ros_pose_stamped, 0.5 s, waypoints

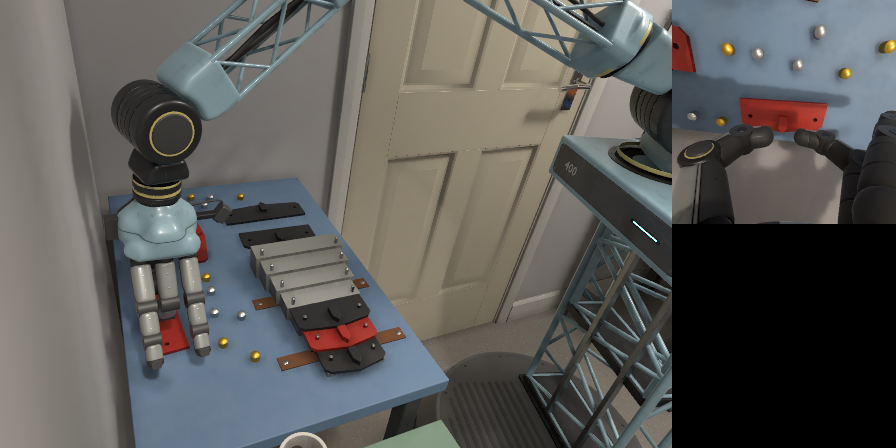R 879 106 48, 7 3 -100, -37 93 0, 24, tips 0 -25 158, 30 122 159, 0 22 160, -30 125 157. Camera 743 665 555, -17 -83 -54, -99 13 11
pose: {position: {x: 0.8792, y: 0.1060, z: 0.0479}, orientation: {x: -0.191, y: 0.981, z: 0.009, w: 0.038}}
gripper: {position: 0.0241}
thumb: {thumb_x: 0.0000, thumb_y: -0.0250, thumb_z: 0.1581}
index: {index_x: 0.0303, index_y: 0.1224, index_z: 0.1591}
middle: {middle_x: 0.0000, middle_y: 0.0224, middle_z: 0.1598}
ring: {ring_x: -0.0303, ring_y: 0.1247, ring_z: 0.1570}

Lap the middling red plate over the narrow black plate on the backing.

pose: {position: {x: 0.8801, y: 0.1062, z: 0.0452}, orientation: {x: -0.191, y: 0.981, z: 0.006, w: 0.041}}
gripper: {position: 0.0246}
thumb: {thumb_x: 0.0000, thumb_y: -0.0252, thumb_z: 0.1573}
index: {index_x: 0.0303, index_y: 0.1256, index_z: 0.1559}
middle: {middle_x: 0.0000, middle_y: 0.0225, middle_z: 0.1598}
ring: {ring_x: -0.0303, ring_y: 0.1249, ring_z: 0.1568}
